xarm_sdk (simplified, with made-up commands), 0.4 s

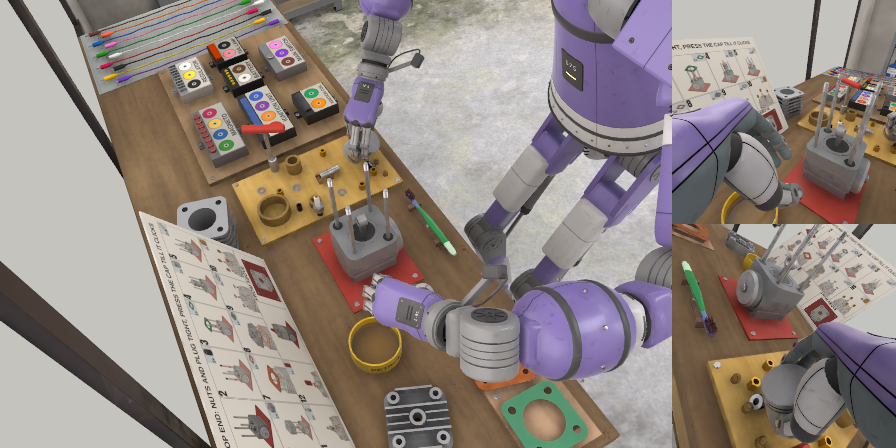R 342 -214 54, 12 6 -99, 76 64 13, 37, tips 6 24 122, 24 77 125, 6 76 125, -10 43 56. L 479 170 153, -29 -55 -78, -78 61 -14, 28, tips 15 -25 125, 21 -69 125, 4 -68 125, -13 -69 122. Base. Camera 678 537 891, -18 -57 -80, -89 43 -11
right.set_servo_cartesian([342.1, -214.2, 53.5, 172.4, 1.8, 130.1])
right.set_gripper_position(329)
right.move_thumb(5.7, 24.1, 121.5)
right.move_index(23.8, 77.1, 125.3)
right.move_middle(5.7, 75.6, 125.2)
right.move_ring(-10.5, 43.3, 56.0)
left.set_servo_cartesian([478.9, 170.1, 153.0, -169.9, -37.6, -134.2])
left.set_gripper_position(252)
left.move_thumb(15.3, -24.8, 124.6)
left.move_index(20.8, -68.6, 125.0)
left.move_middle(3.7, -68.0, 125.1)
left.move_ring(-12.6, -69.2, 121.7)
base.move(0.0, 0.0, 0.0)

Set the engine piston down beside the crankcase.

right.set_servo_cartesian([348.9, -199.9, 90.4, 172.4, 1.7, 130.1])
right.set_gripper_position(197)
right.move_thumb(10.6, 50.2, 114.5)
right.move_index(22.8, 59.1, 121.3)
right.move_middle(5.3, 60.5, 120.5)
right.move_ring(-10.4, 42.8, 56.0)
left.set_servo_cartesian([478.8, 170.2, 152.8, -169.9, -37.6, -134.2])
left.set_gripper_position(254)
left.move_thumb(15.4, -24.9, 124.6)
left.move_index(20.7, -67.7, 125.0)
left.move_middle(3.7, -68.1, 125.1)
base.move(-0.1, 0.0, 0.0)
